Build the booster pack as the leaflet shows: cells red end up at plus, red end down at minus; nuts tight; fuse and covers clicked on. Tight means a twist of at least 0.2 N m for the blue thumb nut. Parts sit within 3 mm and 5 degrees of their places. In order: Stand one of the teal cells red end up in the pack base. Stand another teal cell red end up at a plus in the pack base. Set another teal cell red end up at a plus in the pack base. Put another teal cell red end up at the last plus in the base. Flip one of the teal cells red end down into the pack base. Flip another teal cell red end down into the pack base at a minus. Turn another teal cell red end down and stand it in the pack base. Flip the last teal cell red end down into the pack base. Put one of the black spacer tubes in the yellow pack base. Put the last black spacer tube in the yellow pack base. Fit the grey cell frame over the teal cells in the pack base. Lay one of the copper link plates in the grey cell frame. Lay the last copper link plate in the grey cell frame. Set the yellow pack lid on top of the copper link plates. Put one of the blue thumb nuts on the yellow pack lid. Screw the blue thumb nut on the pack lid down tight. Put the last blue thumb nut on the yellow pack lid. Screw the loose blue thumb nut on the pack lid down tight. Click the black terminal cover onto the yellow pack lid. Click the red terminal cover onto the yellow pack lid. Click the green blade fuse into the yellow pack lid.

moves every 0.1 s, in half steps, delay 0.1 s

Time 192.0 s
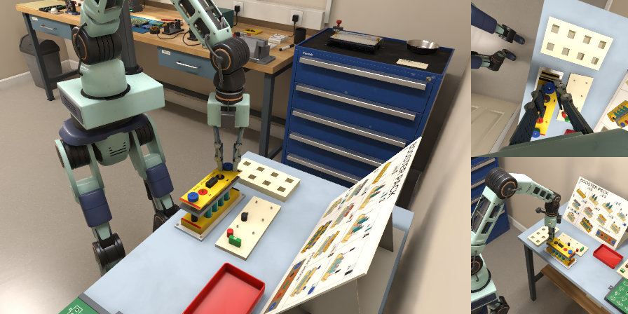C535 R496633433499600500597501474024e440507472

R500500500500614500500
R500500500500616500500
R500500500500614500500
R500500500500604502500
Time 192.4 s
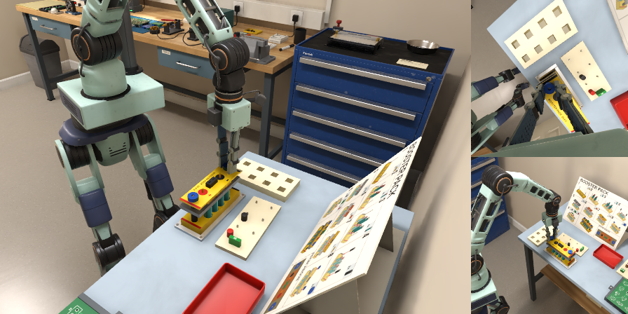C535 R496633433500600500544500410024e443507476

R500500500500582502500
R500500500500552500510
R500500500500508500508
R500500500500468500500
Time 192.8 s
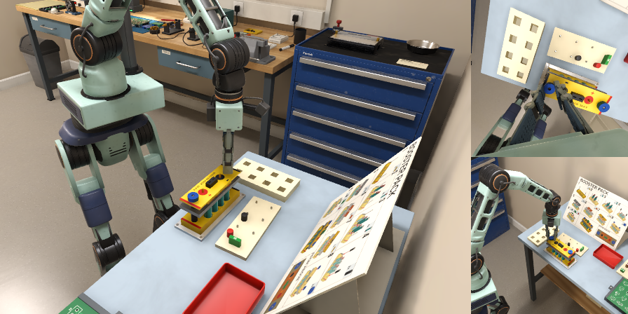C535 R496633433500600500507500400032e445507479

R500500500500430500500
R500500500500402500500
R500500500500390500500
R500500500500386500500e477498471
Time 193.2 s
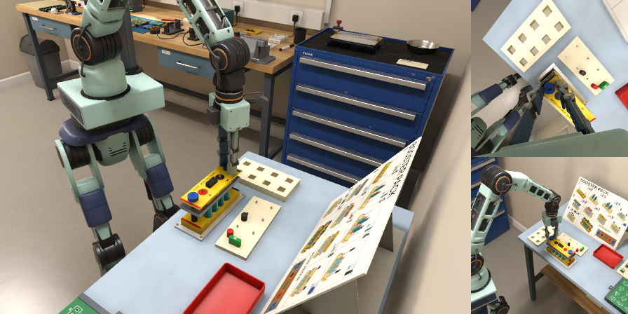C535 R496633433499600500567500425032e443507475

R500500500500386500500
R500500500500386500500
R500500500500386500500
R500500500500386500500
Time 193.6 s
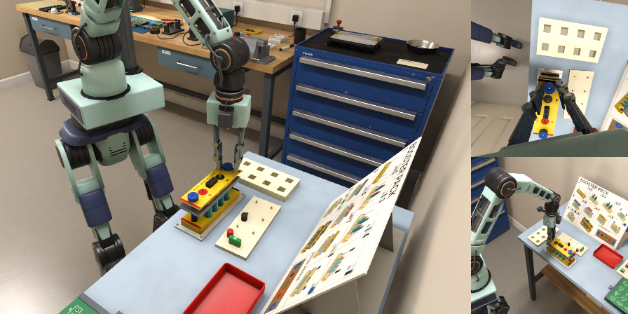C535 R496633433499600499600501503032e438507469

R500500500500386500500
R500502500500386500500
R500502500502386500500
R498500500502384500500e479508465
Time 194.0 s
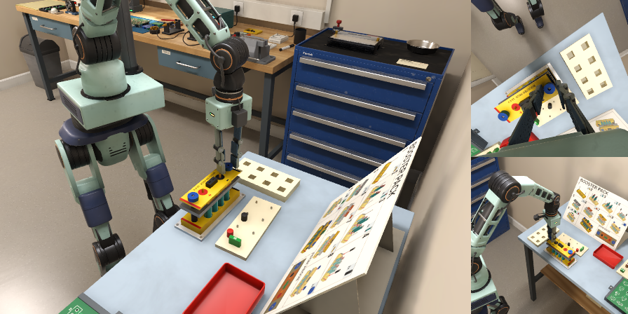C535 R496633433500600499563501578032e434508464

R500498500500386500500
R500500502500384500500
R500502502500386500500
R500500498500384500500
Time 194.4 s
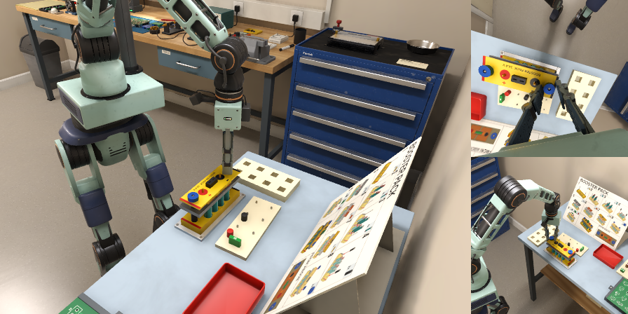C535 R496633433500600499481501598032e430510457

R500500500500386500500e477518465
R500500500500386500500
R500500500500386500500
R500500500500386500500
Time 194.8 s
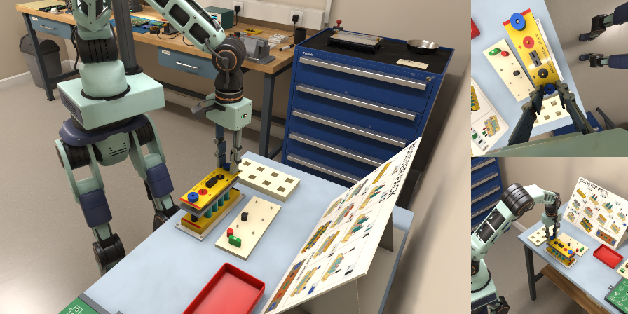C535 R496633433500600499413500550032e425514450

R500502500500384500500
R500500500500386500500
R500500500500388500500
R500500500500396500500
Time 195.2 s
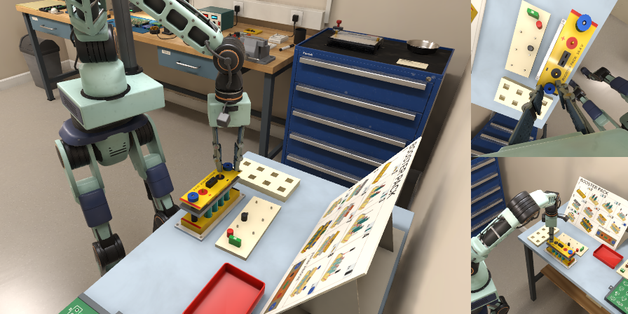C535 R496633433500600499406500466032e421518443

R500500500500420500500
R502500500500446500486
R500502502500472500500
R500502500
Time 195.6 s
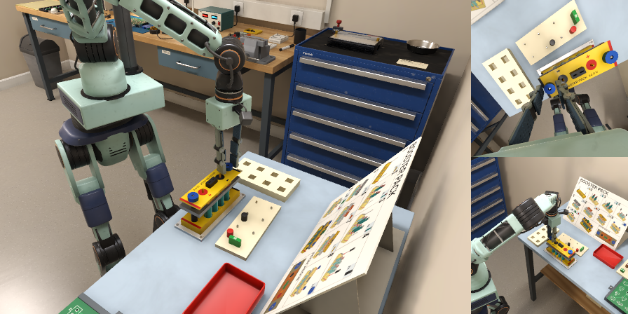C535 R496633433500600499430499429026e419522440

hold
hold
hold
R500500500500500500490
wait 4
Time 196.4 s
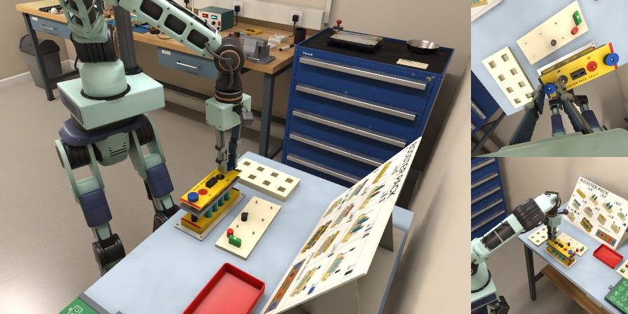C535 R496633433500600499430499429024e419521440

hold
hold
hold
hold
R500500500500520500500e500500498
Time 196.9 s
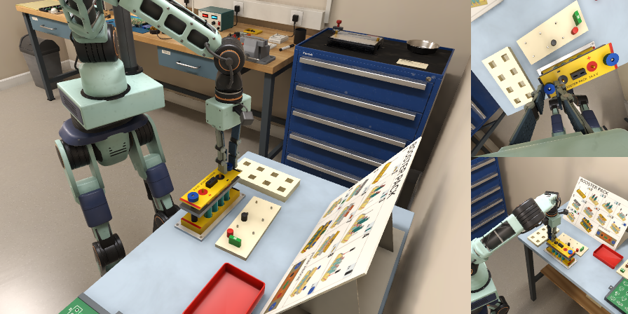C535 R496633433500600499430499429024e419521440

R500500500502544500500
R500500500502572500500
R500500500500596500500
R500500500500612500500
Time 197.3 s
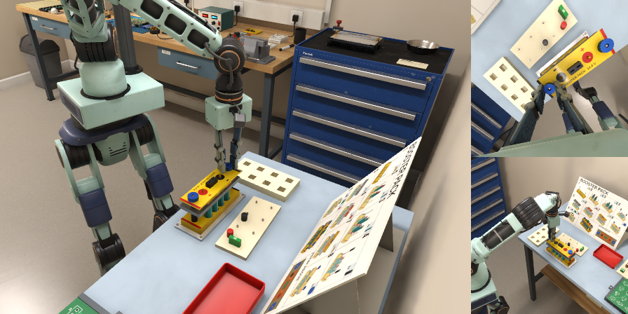C535 R496633433500600500404500471024e421519443

R500500500500616500500
R500500500500616500500
R500500500500616502500
R500500500500616502500e520484533
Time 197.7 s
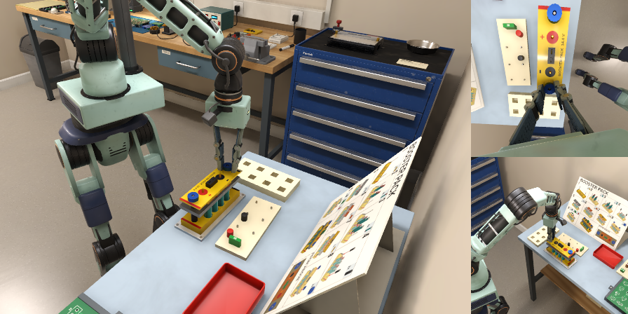C535 R496633433501600500411501545024e425513451

R500500500500616502500
R500500500500616502500
R500500500500614502500
R500500500500614500500
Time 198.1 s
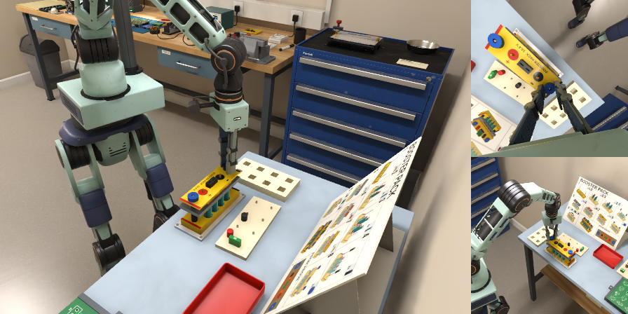C535 R496633433500600499477501597024e430510458

R500500500500616500500
R500500500500614502500
R500500500500614502500
R500500500500616500500e516494524
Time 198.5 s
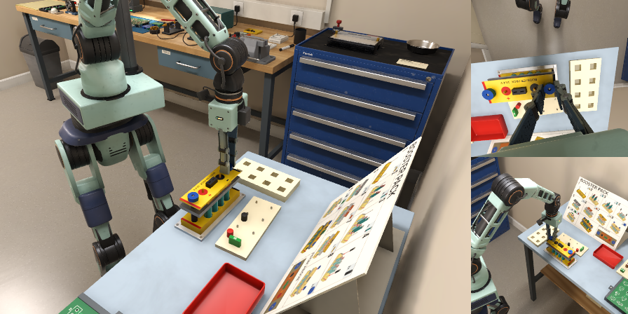C535 R496633433500600500559501581024e435508464

R500500500498616500500
R500500500500616500500
R500500500500616500500
R500500500500614502500
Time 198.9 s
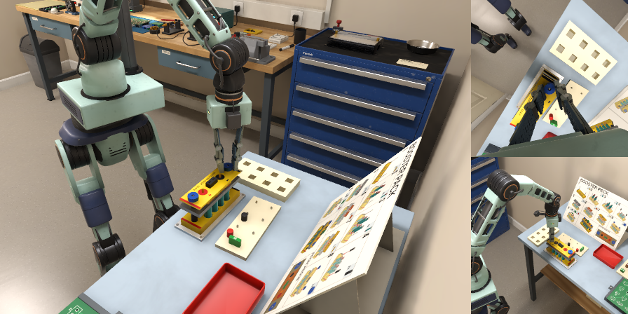C535 R496633433500600500600500507024e438507470

R500500500500616502500
R500500500500614500500
R500500500500616500500
R500500500500612502500
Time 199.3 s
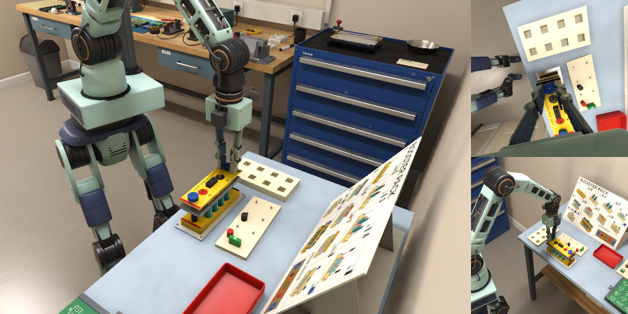C535 R496633433500600500570500428024e443507475

R500500500500606502500e514500519
R500500500500582502500
R500500500500552500510
R500500500500508500508
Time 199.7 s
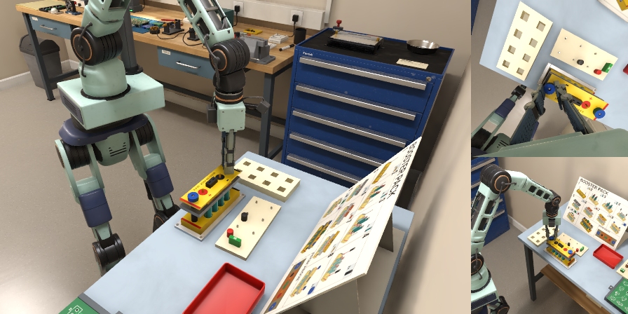C535 R496633433499600500509500400024e445507479

R500498500500468500500
R498500500500430500500
R498500500500402500500
R500500500500390500500
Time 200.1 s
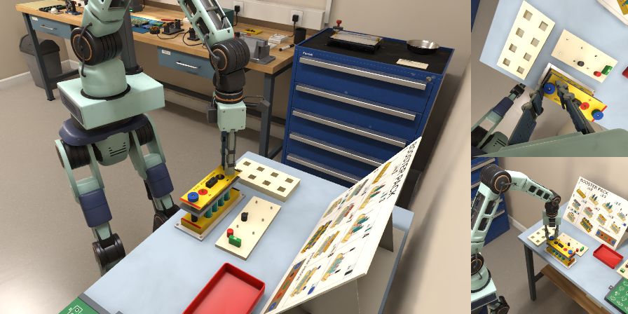C535 R496633433499600500540500408032e443507476

R500500500500386500500
R500500500500386500500
R500500500500384500500
R500500500500382500500
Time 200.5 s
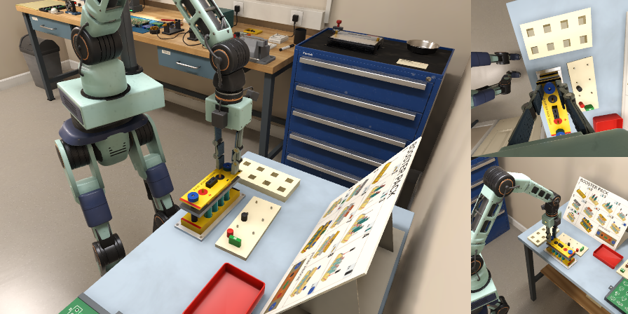C535 R496633433499600499595500470032e440507471

R500500500500384500500
R500500500500384500500e478506467
R500500500500386500500
R500500500500388500500
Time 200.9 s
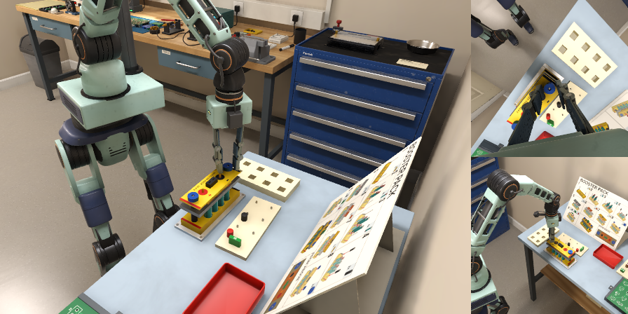C535 R496633433500600499584501554032e435508465

R500500500502386500500
R500500500500386500500
R500502500500384500500
R500502502500386500500
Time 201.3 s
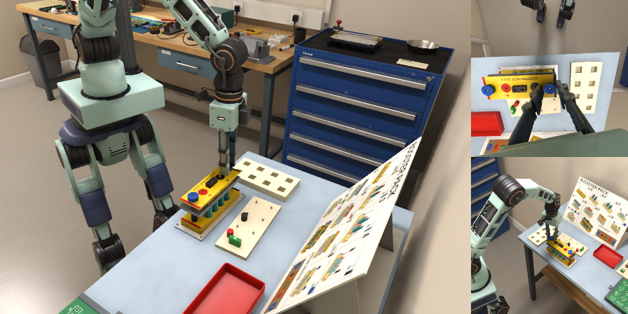C535 R496633433500600499514501599032e431509459

R502500500500384500500
R500500500500386500500
R500500500500388500500e477520463
R500500500500386500500
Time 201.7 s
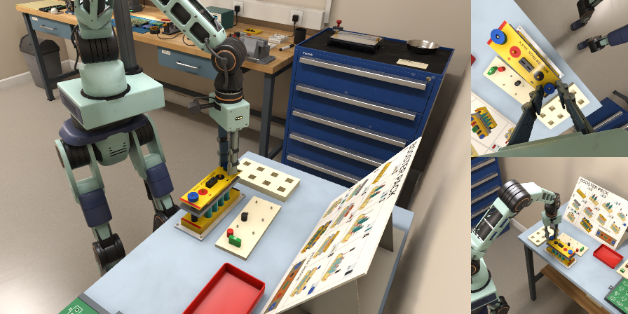C535 R496633433500600499433501574032e426513452

R500500498500386500500
R500500500500386500500
R500500500500386500500
R500502500500386500500
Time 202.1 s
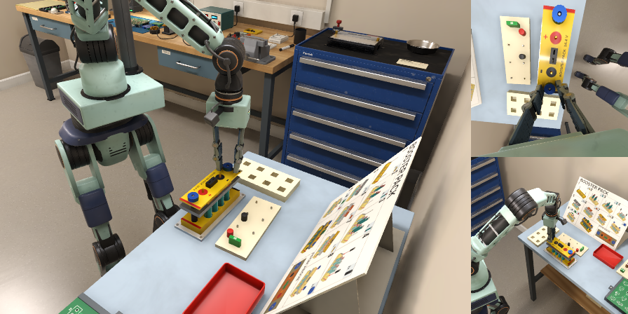C535 R496633433500600499400500497032e422517444

R500502500500396500500
R500500502500420500500
R500500500500448500485
R500500500500474500500
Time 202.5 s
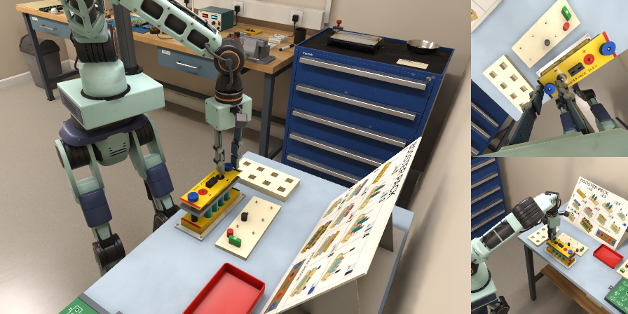C535 R496633433500600499425500434032e419522440

hold
hold
hold
hold
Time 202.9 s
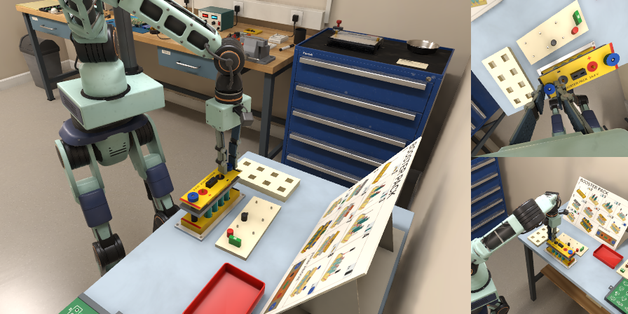C535 R496634433500600499430500429024e419522439

R500500502500500500490
hold
hold
hold
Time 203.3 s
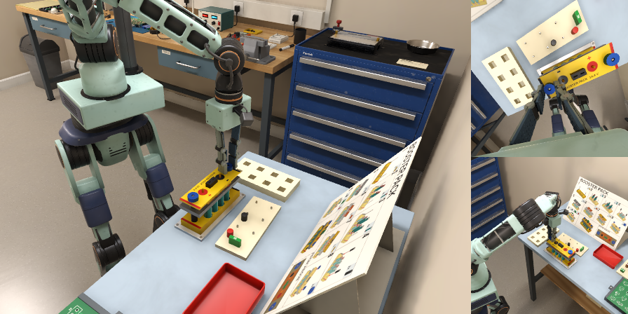C535 R496634433500600499430500429024e419522439

hold
R500500500500520500500
R500500500500544500500e505494507
R500500500500572500500
R500500500500596500500
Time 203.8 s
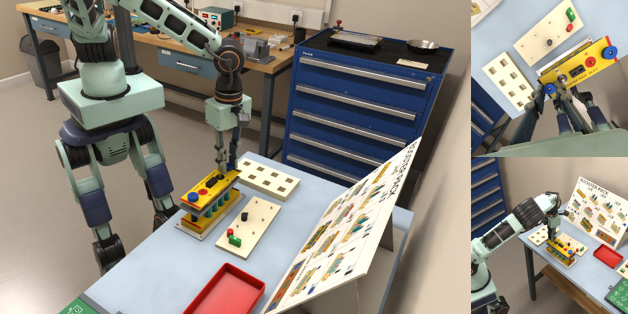C535 R496634433500600499411500455024e420520441

R500500500500608500500
R500500500500614500500
R500500500500614500500
R500500500500614500500
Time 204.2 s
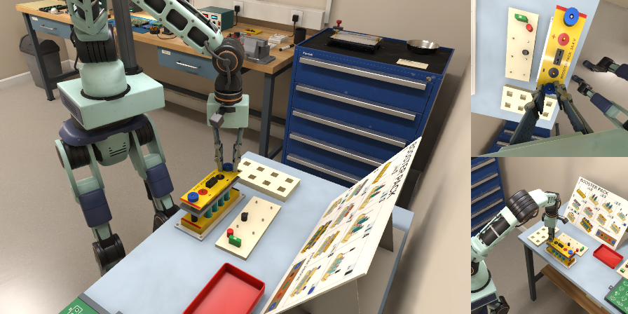C535 R496634433500600499403501526024e424514449

R500500500500614500500
R500500500500614502500e521486527
R500500500500614502500
R500500500500616500500
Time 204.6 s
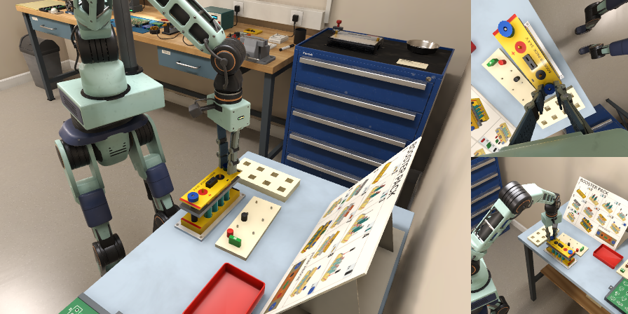C535 R496634433500600499457501590024e429511456

R500500500500614500500
R500500500500614500500
R500500500500614500500
R500500500500616500500
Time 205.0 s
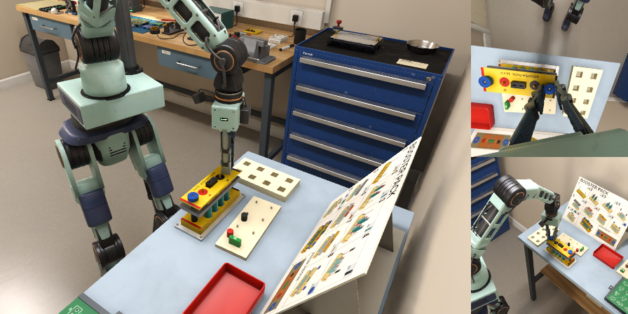C535 R496634433500600499541501591024e434508463

R500500500500614500500
R500500500500618500500
R500500500500618500500e516498522
R500500500500614500500
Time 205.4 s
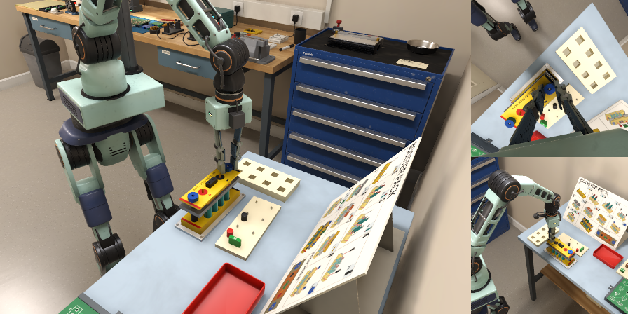C535 R496634433499600499596501527024e438507468

R500500500500614500500
R500500500500614500500
R500500500500614500500
R500500500500616500500
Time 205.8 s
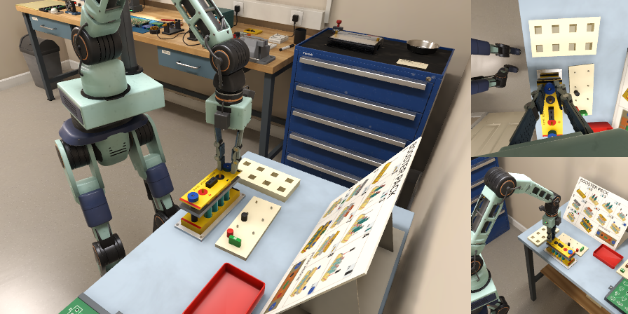C535 R496634433499600500584500445024e442507474

R500500500500612500500
R500500500500604500500
R500500500500582502500
R500500500500552502510
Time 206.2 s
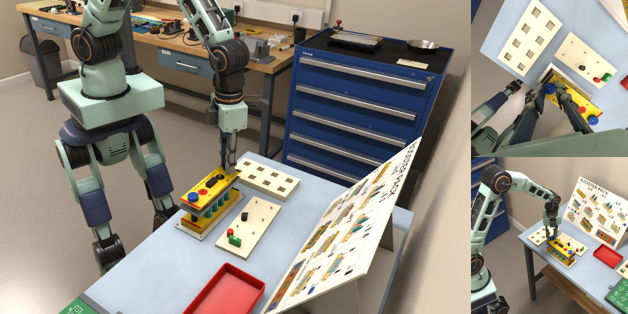C535 R496634433500600500518500402024e446507479

R500500500500508500508
R498500500500468500500
R498500500500430500500
R500500500500404500500e481498474
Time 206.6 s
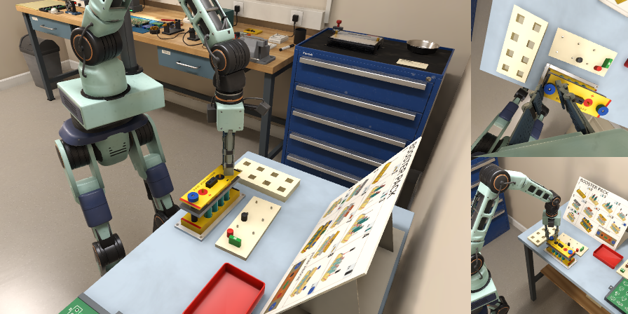C535 R496634433499600500522500403032e445507478

R500500500500392500500
R500500498500386500500
R500500500500384500500
R500500500500384500500
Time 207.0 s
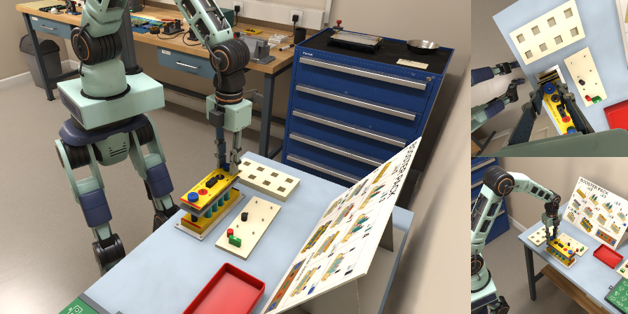C535 R496634433499600499586500450032e441507472

R500500500500386500500
R500500500500386500500
R500500500502386500500
R500500500502384500500
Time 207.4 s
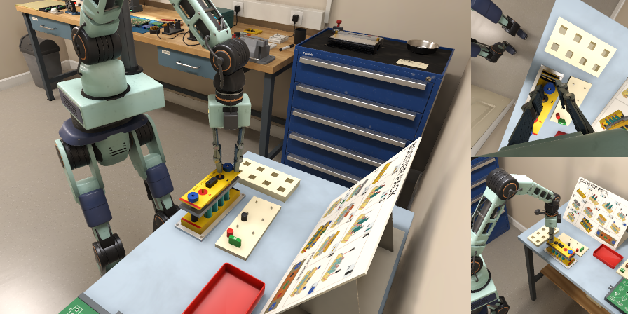C535 R496633433499600499594501534032e437508467

R500500500500388500500e478506469
R500500500500386500500
R500500500500386500500
R500502500500384500500
